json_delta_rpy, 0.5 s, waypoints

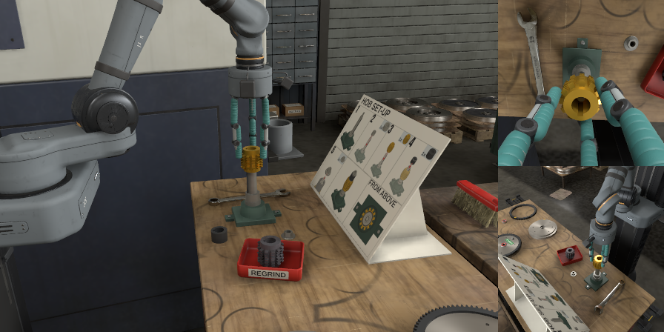R 509 203 182, 0 0 -100, 71 -70 0, 51. Base. Camera 352 -817 538, 13 92 -36, 99 -15 -2

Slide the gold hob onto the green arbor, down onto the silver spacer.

{"arm": {"position": {"x": -0.3, "y": 0.0, "z": -16.6}, "grip": 0.30}}
